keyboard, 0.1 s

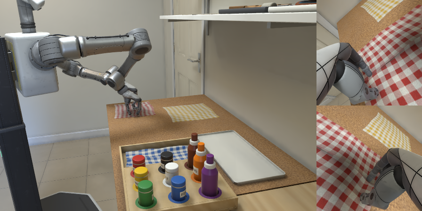R -169 550 1535, -6 100 -1, 98 6 16, 17, tips 15 27 134, 16 72 135, 7 47 80, -11 43 71. L -205 551 1734, -6 100 -1, -99 -6 -16, 16, tips 15 -26 134, 17 -70 135, 7 -47 80, -11 -44 71. Base. Camera 568, -1 32 95, 100 4 0

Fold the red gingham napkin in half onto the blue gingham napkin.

R> x12 thumb 1 5 -1 index 0 -5 -1 middle 0 0 -2 ring 0 0 -1 L> x6 thumb 0 -5 -1 index 1 3 -1 ring 0 0 -2
